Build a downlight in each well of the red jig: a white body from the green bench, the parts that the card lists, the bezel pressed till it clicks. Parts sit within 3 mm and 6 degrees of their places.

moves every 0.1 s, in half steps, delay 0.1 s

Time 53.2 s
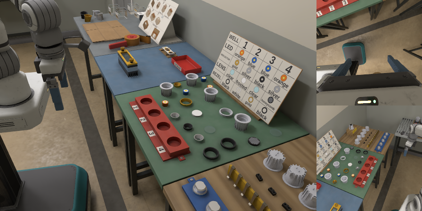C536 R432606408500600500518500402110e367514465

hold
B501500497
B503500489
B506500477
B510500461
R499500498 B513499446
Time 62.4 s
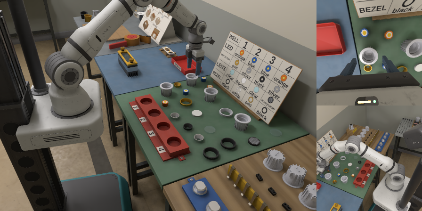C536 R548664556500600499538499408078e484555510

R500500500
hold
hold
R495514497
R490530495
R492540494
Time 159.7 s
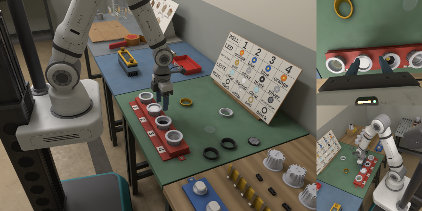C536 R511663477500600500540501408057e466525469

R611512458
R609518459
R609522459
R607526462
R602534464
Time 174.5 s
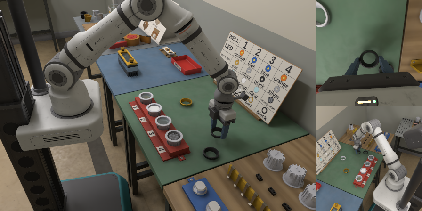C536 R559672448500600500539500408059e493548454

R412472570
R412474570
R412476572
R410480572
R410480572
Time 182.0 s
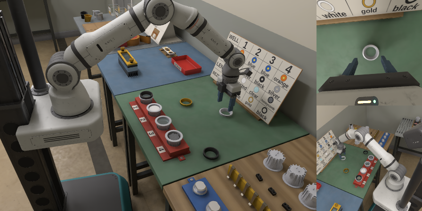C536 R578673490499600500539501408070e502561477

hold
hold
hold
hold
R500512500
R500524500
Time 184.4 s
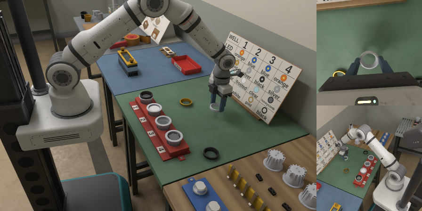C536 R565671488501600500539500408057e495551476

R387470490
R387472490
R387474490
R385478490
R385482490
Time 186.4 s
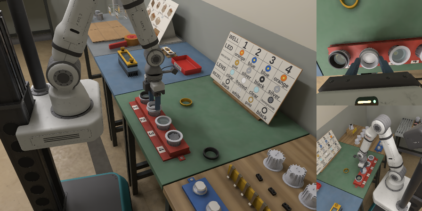C536 R497665482500600500539500408057e459522472

R501508502
R503504501
hold
hold
R503502501500500500510
R503502501500500500507
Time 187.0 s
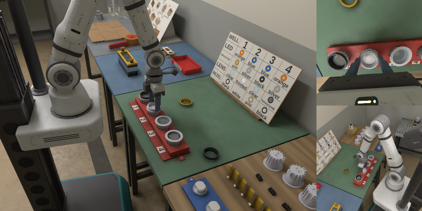C536 R497666482500600500539500408057e461522473

hold
R502498499
R500492500
R497486499
R497488499
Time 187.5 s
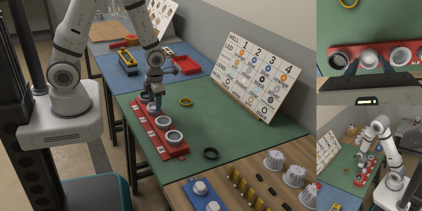C536 R498666482500600500539500408064e460522473

R497492499500500500484
hold
R500498500
hold
hold
R500508500
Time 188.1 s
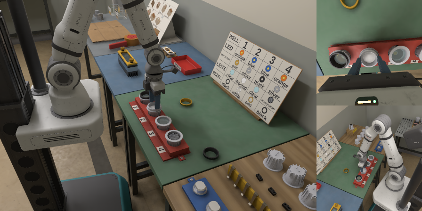C536 R497664482500600500539500408048e458521472

R500518500
R500524500
R500528500
R500530500
hold
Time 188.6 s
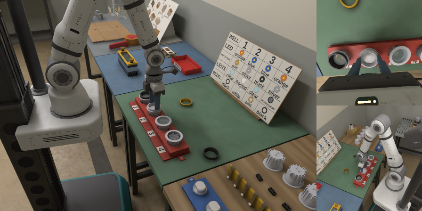C536 R497665482500600500539500408048e460522473

hold
R500514500
R501500502500500500522
R508486506
R520474516
R546474535
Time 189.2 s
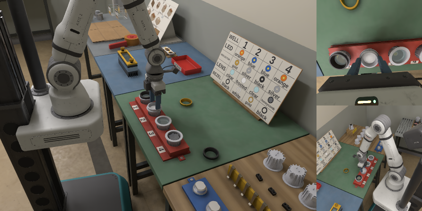C536 R498664482500600500539500408056e459522472

R570484552
R587498564
R591510569
R591522569
R590532567
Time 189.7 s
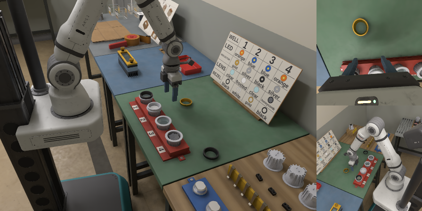C536 R517662497500600500539500408070e465526478

R582540561
R570546552
R548544535
R525536519
R509520508
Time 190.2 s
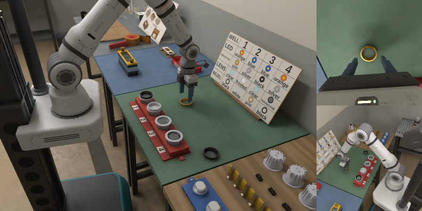C536 R534673510499600500539500408070e481540488

hold
hold
hold
hold
R500512500
R500526500
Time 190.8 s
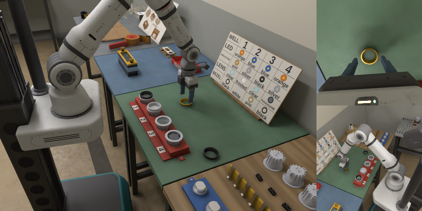C536 R535675510500600500539500408070e483541489

R500532500
R500526500500500500483
R499514498
hold
hold
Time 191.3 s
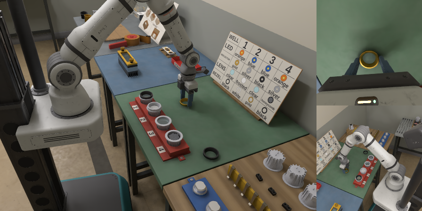C536 R535681510500600500539500408059e486545490

R500500500
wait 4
R495486491
R489470479
R474454454
R462448432
R452448415
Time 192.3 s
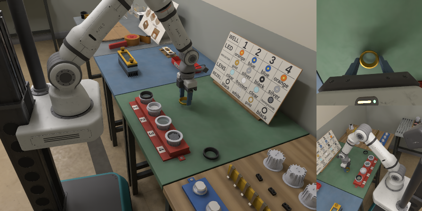C536 R533675506500600500539500408059e482540486

R448452408
R445458405
R444462403
R443468399
R445474398
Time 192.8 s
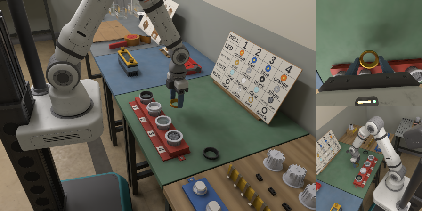C536 R520664483500600501539501408059e469527472

R447486404
R452498413
R466514438
R482522466
R494520487
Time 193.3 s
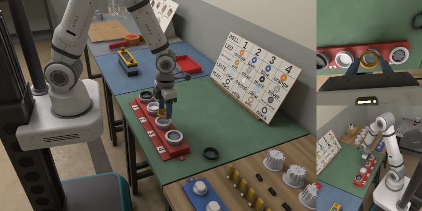C536 R507661460500600501539501408059e460522461

hold
hold
hold
hold
R498506501
R497514499
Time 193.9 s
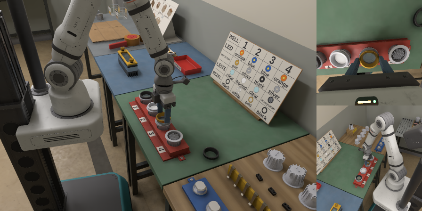C536 R507664459500600500539500408059e462523460

R497518499
R500514500
R503506501
R504504501
R504504501
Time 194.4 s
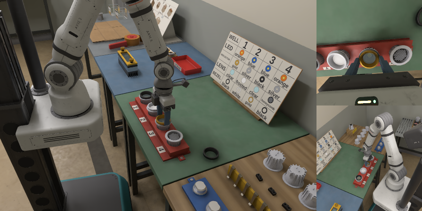C536 R506666459500600500539500408059e465524460

hold
hold
R503502501500500500510
R503502501500500500505
hold
R500498500
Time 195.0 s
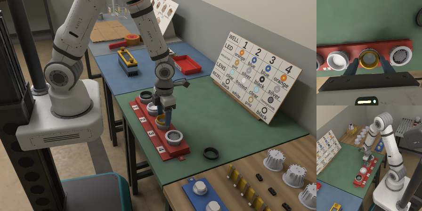C536 R507667459500600500539500408069e465524460

R500492500
R500488500
R500488500
R499492498500500500484
R500494500
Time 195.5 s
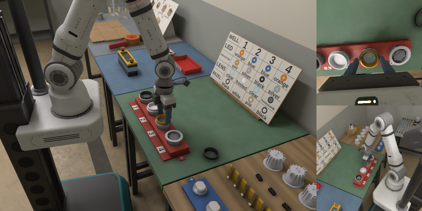C536 R507665459500600500539500408064e464524460

hold
hold
hold
R499510498
R499520498
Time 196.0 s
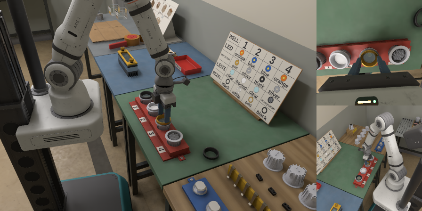C536 R507664459500600500539500408048e463523460

R500526500
R500528500
R500530500500500500500
hold
hold
R500514500
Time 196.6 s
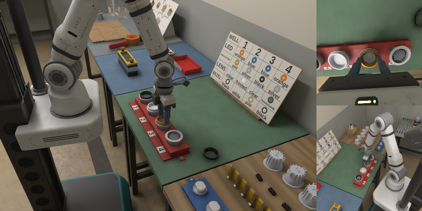C536 R507665459500600500539500408048e465524460

R502500499500500500522
R506484494
R518472485
R542470467
R566478450
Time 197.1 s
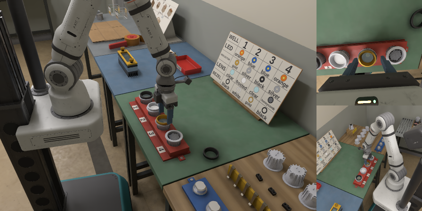C536 R509662457500600500539500408070e462523460

R583492438
R586502435
R587512433
R589518432
R587526433
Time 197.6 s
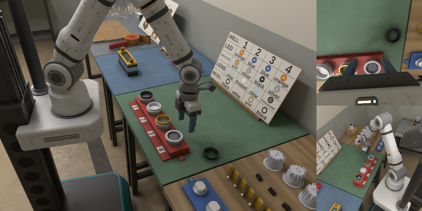C536 R530662441500600501539501408070e471529452

R584532436
R575540441
R566544450
R544542466
R524534483
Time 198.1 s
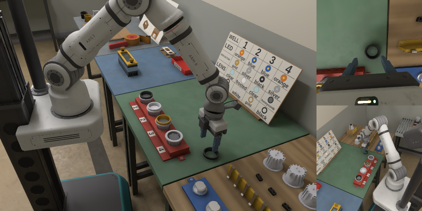C536 R549671427500600501539501408070e487543443

R507520496
hold
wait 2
R500500500
hold
hold
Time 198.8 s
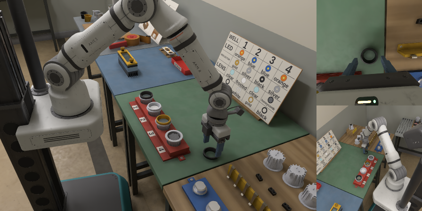C536 R551675426500600500539500408070e490547442

R500512500
R500524500
R500530500
R500524500500500500483
R498516501
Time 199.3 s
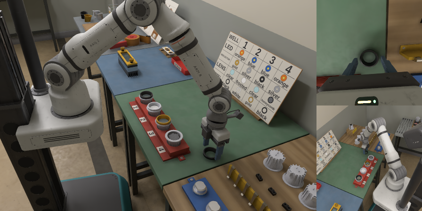C536 R551679426500600500539500408070e492549441

R500508500
hold
hold
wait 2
R498484501
R494466502
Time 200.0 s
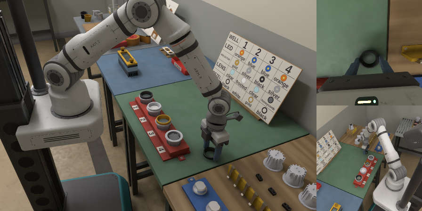C536 R551681426500600500539500408058e493551441

R479442505
R460432512
R437432519
R420442525
R408456529
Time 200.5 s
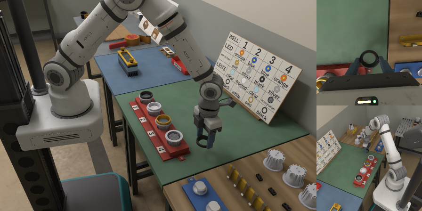C536 R542666428501600500539500408058e483539444

R405470530
R408488529
R418502526
R441512518
R466516512
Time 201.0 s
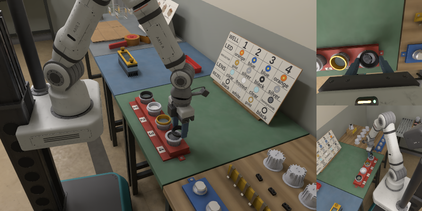C536 R519662435500600500539500408058e468527448

R485514505
hold
hold
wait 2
R497508499
R496514499
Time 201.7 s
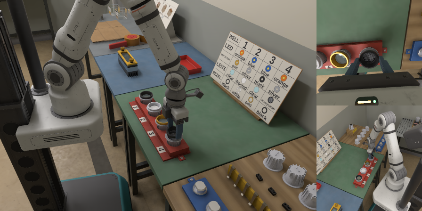C536 R516664436500600500539500408058e467527449

R498518501
R500514500
R502508499
R504502499
hold
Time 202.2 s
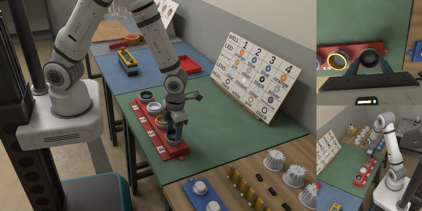C536 R516667436500600500539500408058e469528448

hold
hold
R500502500500500500510
R500500500500500500506
hold
hold
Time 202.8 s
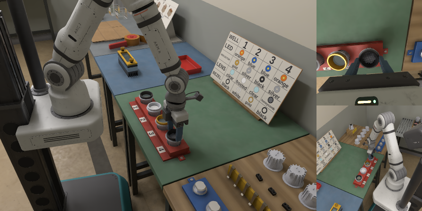C536 R516667436500600500539500408063e469528448

R500494500
R500488500
R500488500
R500492500500500500484
R500494500
